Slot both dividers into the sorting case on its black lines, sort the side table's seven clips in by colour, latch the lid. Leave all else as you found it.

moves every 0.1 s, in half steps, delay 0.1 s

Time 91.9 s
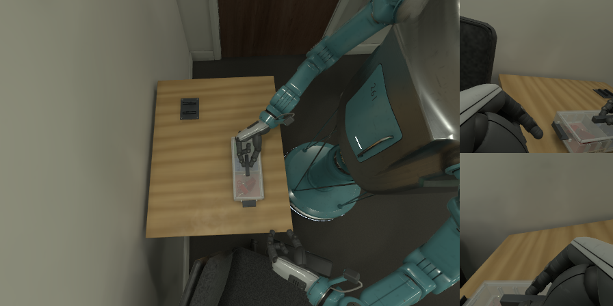C570 R510669303498555417400501504000t516536624i516557626m506545562e579657400 L532660250497558582600500504018t515476624i515431626m506457574e623654231

R502504500t502516494i503485494
Rt501514495i502486495
Rt501516495i502484494
Rt501517494i503482493
Rt501518493i503481492
hold
hold
R500500500
R502502500
R502504500
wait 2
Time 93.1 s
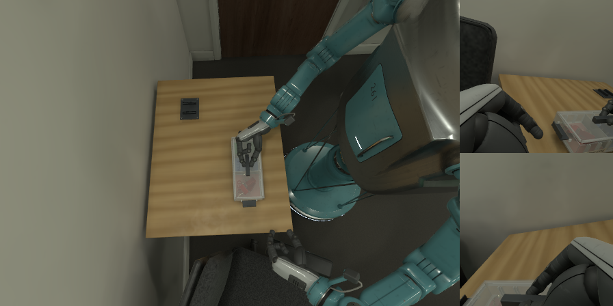C570 R511669303498555416400501504000t516537624i516557626m506545562e579658400 L532660250497558582600500504018t515476624i515431626m506457574e623654231

R500496500
R500488500500500500500
R500486500499500504500t501515495i503484494
R500492500499500506500t500510497i502489496
R500502500499498506500t500508498i501491497
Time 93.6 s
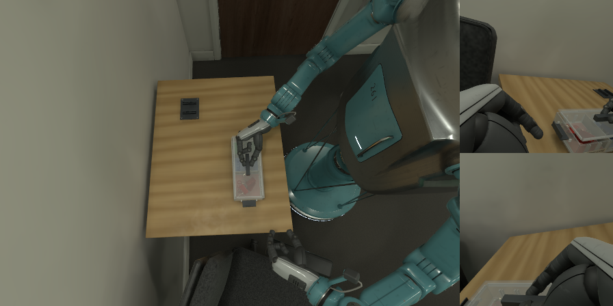C570 R511667303497555417400499503000t516536624i516557626m506545562e579658400 L532660250497558582600500504018t515476624i515431626m506457574e623654231

R500508500499498506500
R500512500
R500514500
hold
hold
